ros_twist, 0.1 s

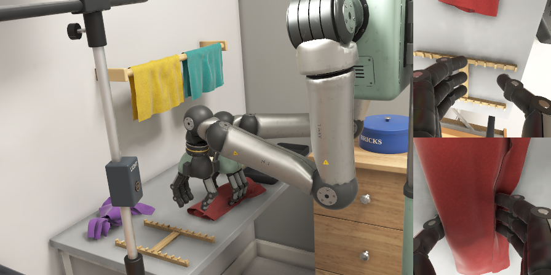R 464 10 780, 1 1 -100, -99 12 0, 62, tips 0 -55 144, 23 25 147, 0 25 147, -23 25 147. L 435 220 862, 17 0 -98, -98 -2 -17, 39, tips 0 29 145, 23 -28 146, 0 -28 146, -23 -28 147. Base. Camera -245 1092 1393, 55 -78 -31, -83 -55 -9

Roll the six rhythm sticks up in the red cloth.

right_twist: {linear: {x: 0.000, y: 0.000, z: 0.000}, angular: {x: 0.00, y: 0.00, z: 0.00}}
right_gripper: {position: 0.046}
right_thumb: {thumb_x: 0.000, thumb_y: 0.061, thumb_z: -0.010}
right_index: {index_x: 0.000, index_y: -0.030, index_z: -0.010}
right_middle: {middle_x: 0.000, middle_y: -0.028, middle_z: -0.010}
right_ring: {ring_x: 0.000, ring_y: -0.030, ring_z: -0.011}
left_twist: {linear: {x: 0.000, y: 0.000, z: 0.000}, angular: {x: 0.00, y: 0.00, z: 0.00}}
left_gripper: {position: 0.039}
left_thumb: {thumb_x: 0.000, thumb_y: 0.000, thumb_z: 0.000}
left_index: {index_x: 0.000, index_y: 0.000, index_z: 0.000}
left_middle: {middle_x: 0.000, middle_y: 0.000, middle_z: 0.000}
left_ring: {ring_x: 0.000, ring_y: 0.000, ring_z: 0.000}
cmd_vel: {linear: {x: 0.000, y: 0.000}, angular: {z: 0.00}}
